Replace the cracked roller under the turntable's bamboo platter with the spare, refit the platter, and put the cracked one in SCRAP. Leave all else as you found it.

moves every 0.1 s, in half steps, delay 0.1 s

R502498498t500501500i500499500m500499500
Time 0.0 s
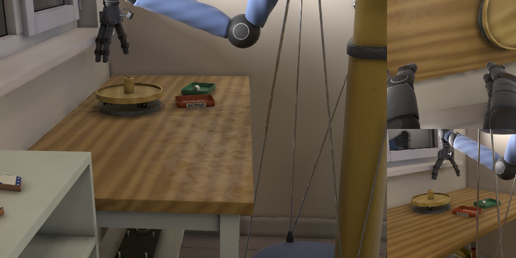C517 R424575740500600500462500407152t500408677i515590678m485590678e543552711

Rt500509500i500491500m500491500
Rt500512500i500488500m500488500
R503496495t500511499i500489499m500489499
Rt500508499i500490499m500490499
Rt500507500i500489500m500489500
Rt500506500i500488500m500488500
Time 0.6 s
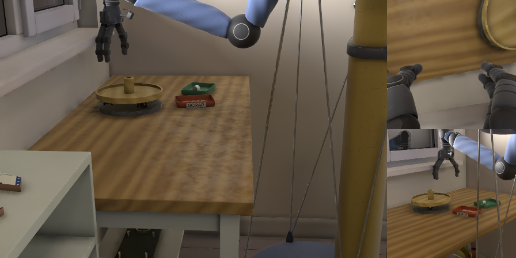C517 R424575740500600500462500407131t500422676i515576678m485576678e543552711

Rt500506500i500488500m500488500
Rt500507500i500488500m500488500
Rt500508500i500488500m500488500
R501496496t500508500i500488500m500488500
Rt500509500i500488500m500488500
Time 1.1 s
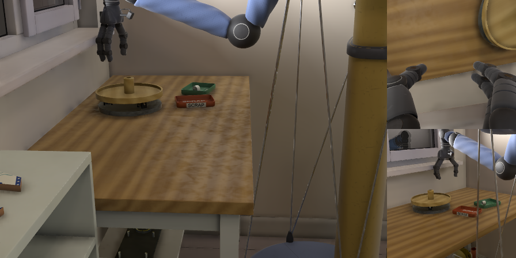C517 R424575740500600500462500407103t500432677i515558678m485558678e543552711

Rt500509500i500488500m500488500
R502496498t500510500i500488500m500488500
Rt500510500i500488500m500488500
Rt500510500i500495500m500495500
Rt500511500i500495500m500495500
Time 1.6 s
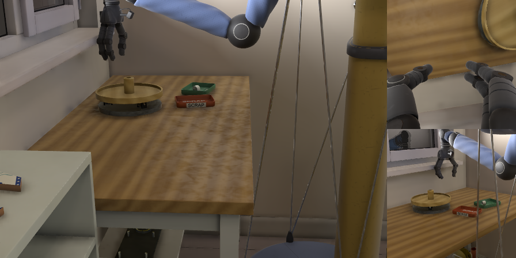C517 R424575739500600500462500407071t500446677i515540678m485540678e543552711

Rt500512500
Rt500501500i500499500m500499500
Rt500508499i500492499m500492499
Rt500502500i500499500m500499500e500500516
Rt500510498i500494499m500494499
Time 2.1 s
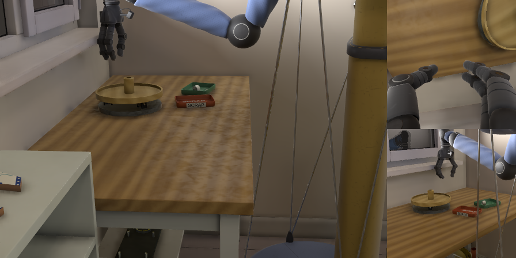C517 R424575739500600500462500407055t500457677i515535678m485535678e543552711

Rt500503500i500503500m500503500
hold
Rt500499501
hold
hold
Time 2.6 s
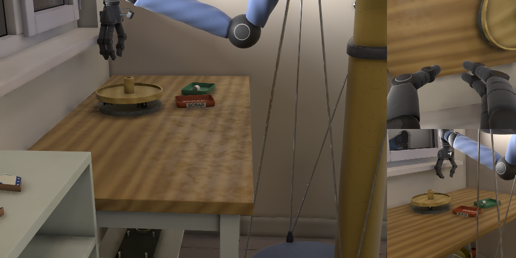C517 R424575739500600500462500407049t500463676i515535678m485535678e544553713

hold
B496504500
B489511500
B481518500
B475525500
B469531500
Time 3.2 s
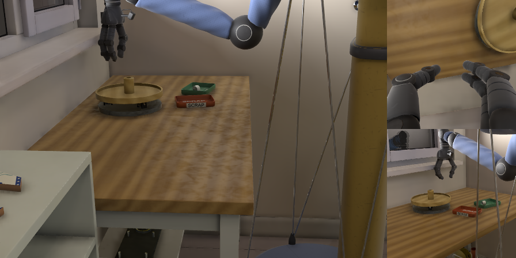C517 R426575734501600500462500407049t500463677i515535678m485535678e547553707

B463536500
B458540500
B455544500
B452547500
B450548500
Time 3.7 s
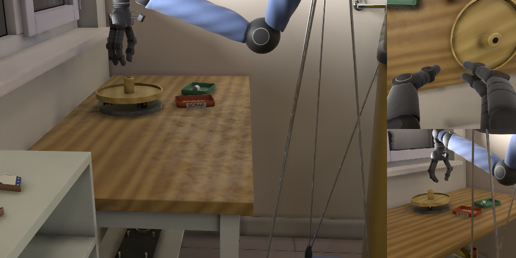C517 R438575708500600500462500407049t500463677i515535678m485535678e558553681

B451548500
B451547500
B453545500
B458541501
B462538501
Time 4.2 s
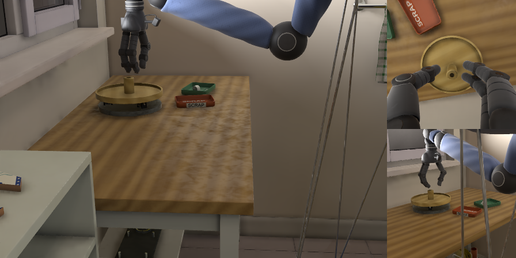C517 R453575674500600500462500407049t500463677i515535678m485535678e573553648

B467533500
B472527500
B479520500
B487513500
hold
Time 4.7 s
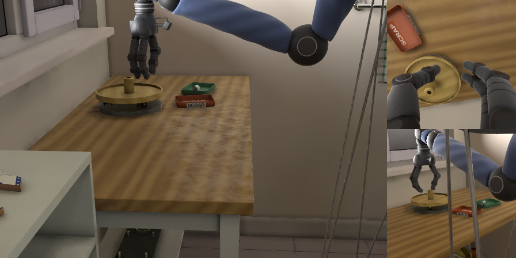C517 R462575653500600500462500407049t500463677i515535678m485535678e582552627

hold
hold
hold
hold
hold
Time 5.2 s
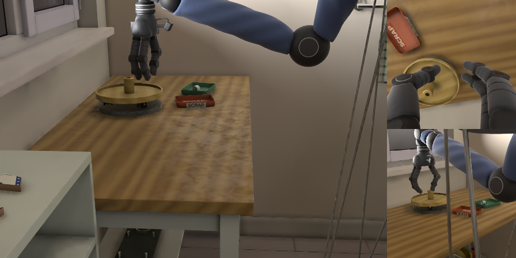C517 R463575652500600500462500407049t500463677i515535678m485535678e583552625

hold
hold
hold
R497498505
R492496511
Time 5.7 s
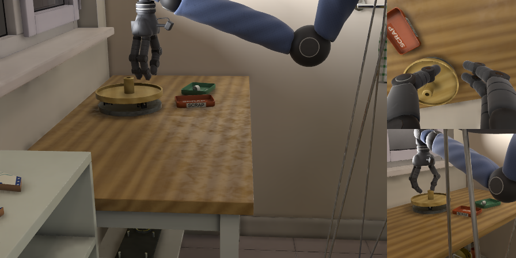C517 R463575652500600500462500407049t500463677i515535678m485535678e583553625

R482494525
R472494541
R460496559
R454498570
R451498576
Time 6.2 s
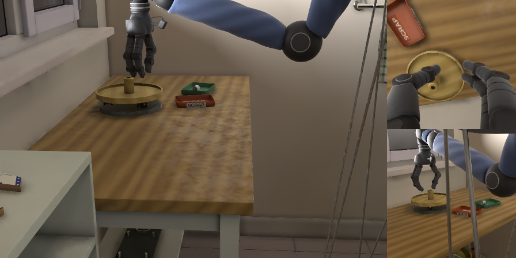C517 R457575661501600500462500407049t500463677i515535678m485535678e576549630

R451502574
R459508563
R471510547
R483512523
R493512507
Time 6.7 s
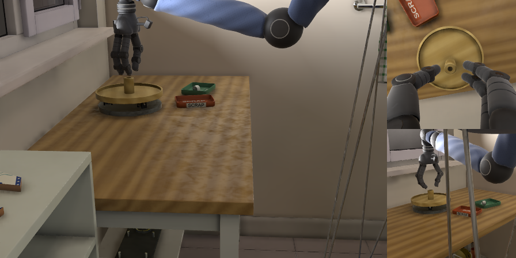C517 R445577679501600499462500407049t500463677i515535678m485535678e565541640

hold
hold
hold
R501504496t500502500i500499500m500499500
R501512496t500506499i500496500m500496500
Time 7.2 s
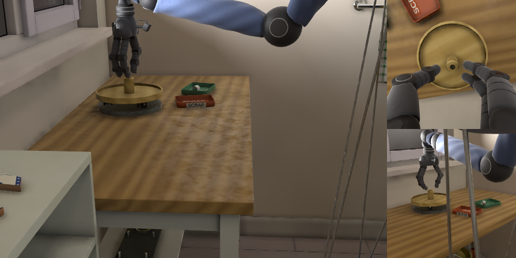C517 R444579681500600500462500407049t500463677i515535678m485535678e565540641

R503522495t500502499i500499500m500499500
R502530498t500506498i500495499m500495499
R502534498t500506501i500494501m500494501
R502532498t500510501i500489501m500489501
R501524496t500509502i500490501m500490501
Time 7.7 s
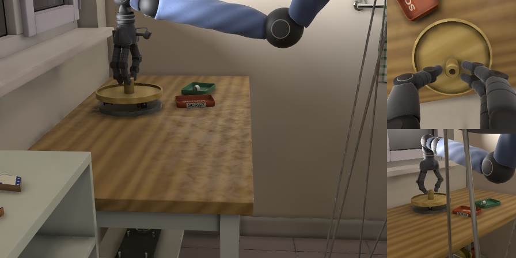C517 R444586680501600500462500407038t500470675i515530677m485530677e567541642

R501514496t500502499i500498499m500498499
R500506498t500507497i500495498m500495498
Rt500515493i500491496m500490496
Rt500515494m500489496
R501498496t500515494i500489496m500488496
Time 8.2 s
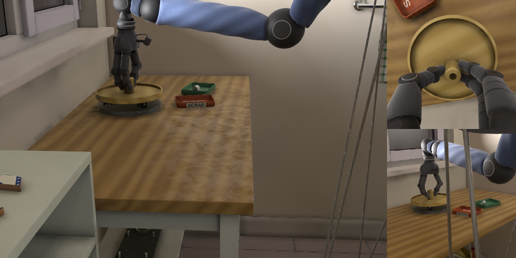C517 R444590681500600500462500407024t500476676i515523677m485524678e567542642

Rt500510497i500494498m500492498
Rt500511496i500493498
Rt500513496i500492498m500491497
Rt500515494i500490497m500489496
Rt500516494m500488496
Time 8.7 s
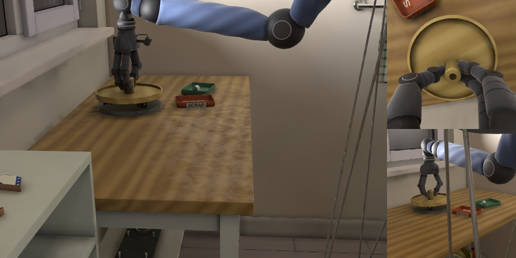C517 R444590680500600500462500407024t500477675i515522677m485523677e568542642

Rt500517494i500488497m500487496
hold
hold
hold
R500490498
R502480498
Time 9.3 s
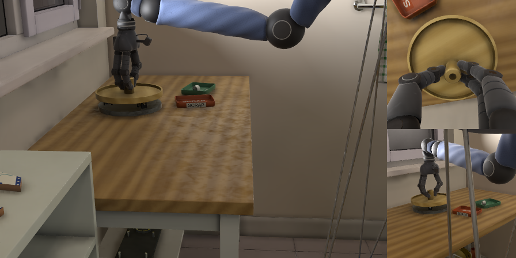C517 R444590680500600500462500407023t500477676i515522677m485523677e568542642

R502464498
R502450498
R501444496
R501444492
R504452473
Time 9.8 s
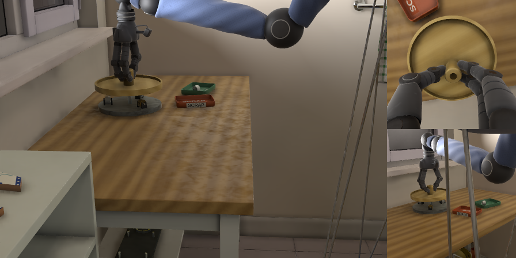C517 R444582680500600500462500407023t500477676i515522678m485523678e566541641

R507466450
R513482423
R516492407
R517504396
R516510394
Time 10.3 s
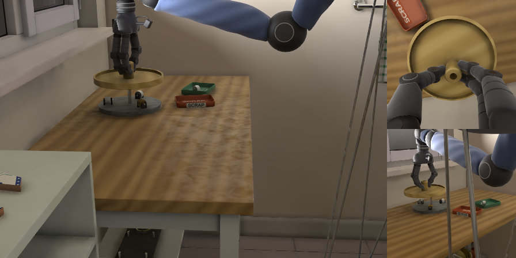C517 R446575665500600500462500407023t500477676i515522678m485523678e568544633

R516520394
R517524396
R515530399
R514534403e524514472
R515542411e524514486
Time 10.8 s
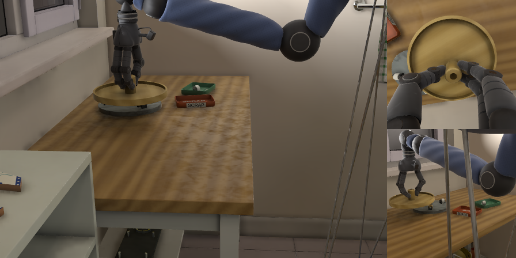C517 R450581638500600501462501407023t500477676i515522678m485523678e576549623

R513546423e521512493
R510548444e516508496
R505544467e510504497
R502540486
R501532496
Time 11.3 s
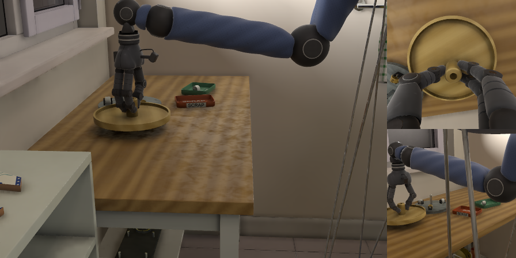C517 R453595620501600501462501407023t500477676i515522678m485523678e581552621

R502524498
R502516498
R502506498
hold
hold
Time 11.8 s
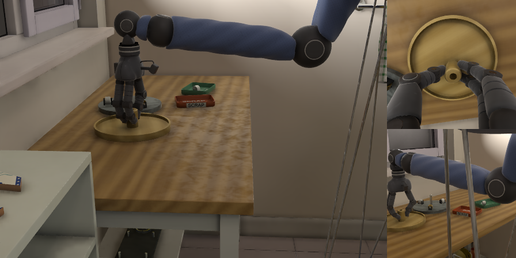C517 R453601620500600500462500407023t500477676i515522678m485523678e582552621

hold
Rt500509497i500494498m500493498
Rt500499500i500499500m500499500
Rt500499500i500502500m500502500
Rt500498500i500503500m500503500
R502492498t500497500i500504500m500504500
R502482498t500492500i500509500m500508500
R500468498t500491500m500508500
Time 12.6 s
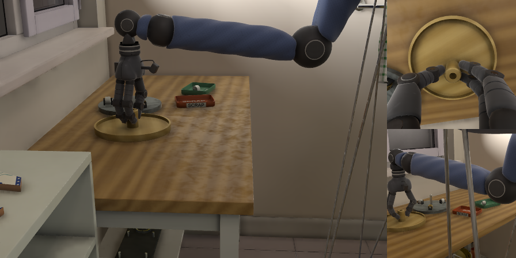C517 R453601620500600500462500407031t500473676i515526678m485527678e582552621

R500458500t500500501i500499500m500499500
R501454504500504500500t500503500i500496500
R502452514500510500500t500504500
R502456540500524500500
R504464566500538500500
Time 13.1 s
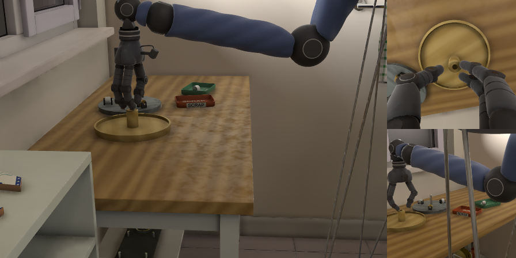C517 R453590623500600500457500410034t500471676i515527678m485528678e581552621

R504474590500552500500
R504482607500560498500
R503492613500564498500
R503504611502564500500
R503512601502560500500
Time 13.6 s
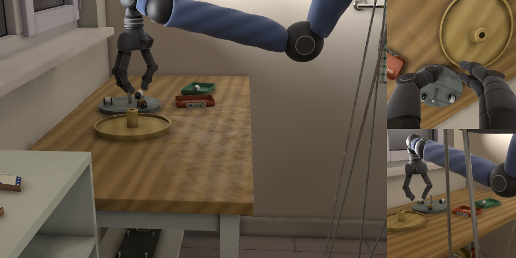C517 R454585650500600499418500443034t500471676i515527678m485527678e580550632

R503520589502552500500
R503528562502538500500
R504532540502524500500
R501526518502512502500
R501518504
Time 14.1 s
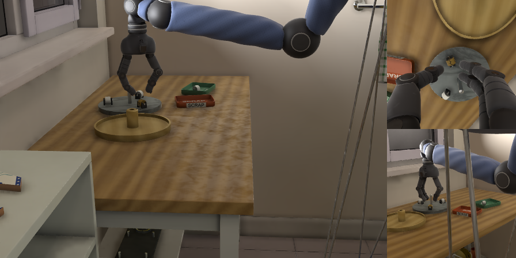C517 R454593668500600499403500477034t500471676i515527678m485527678e579549641

hold
hold
R501498496500500500500
R502498498
R502498498
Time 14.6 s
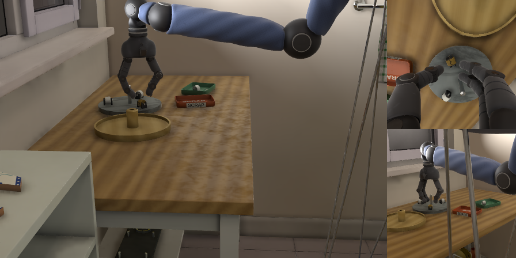C517 R454595669500600500402500478034t500471676i515527678m485527678e580549641

R504500497500496500500
R506502497
R506506497500496500500
R504508497
R502508498
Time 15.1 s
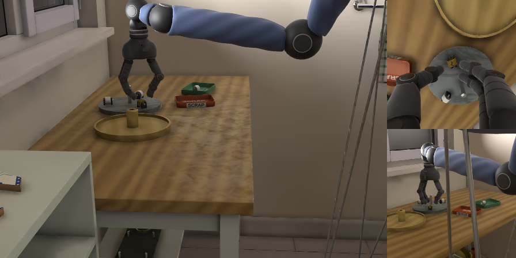C517 R455596669500600500403500475034t500471676i515527678m485527678e580550641

R502508498
R502508498
R502508498
R500508498
R502508498
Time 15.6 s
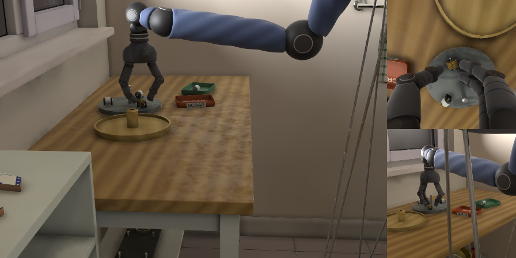C517 R455599669500600500403500475034t500471676i515527678m485527678e581550640

R502508498
R502508498
R500508498
R500508498
R502508498
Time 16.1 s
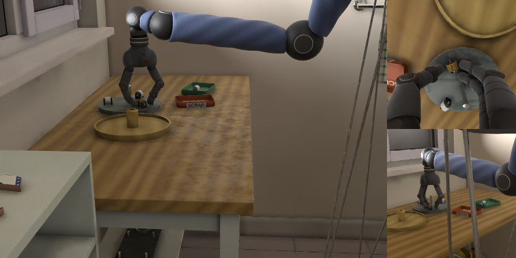C517 R455602669500600500403500475034t500471676i515527678m485527678e581550639

R502508498
R502496498
hold
hold
hold
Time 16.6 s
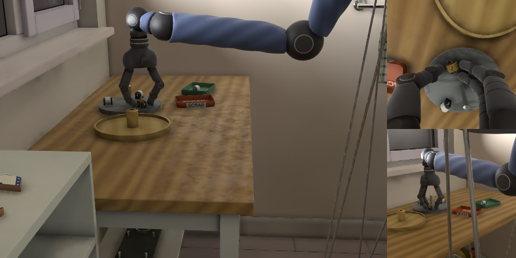C517 R455603668500600500403500475033t500471676i515527678m485527678e581550639

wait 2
Rt500506500i500495500m500495500
Rt500510500
Rt500504500i500495500
Rt500504500i500495500m500495500
Rt500502500i500500499m500495500
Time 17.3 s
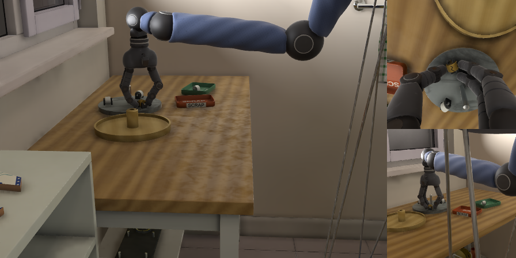C517 R455603668500600500403500475022t500478676i515523678m485523678e581551639

Rt500500501i500499499m500499500
Rt500503499i500496499m500499499
Rt500506497i500492498m500497498
Rt500504498i500495499m500499499
Rt500504499i500494499m500498500
